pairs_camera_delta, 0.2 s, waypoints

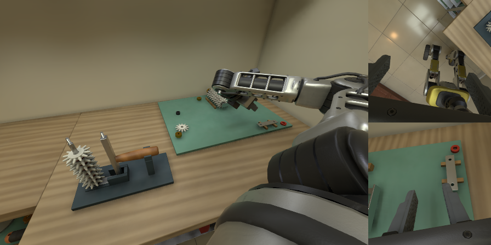R 270 -70 599, 70 29 65, 45 53 -72, 37. L -396 -7 -39, 0 80 60, 70 -43 57, 110. Base. Head -46 37. Camera 1272, 0 -80 -60

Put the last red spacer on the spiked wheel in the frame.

R: position x=+63 y=+11 z=+11 rotation rx=+0.0 ry=+8.1 rz=+5.4 | L: position x=+0 y=+1 z=+0 | base forward=+0 left=+0 turn_left=+0.0
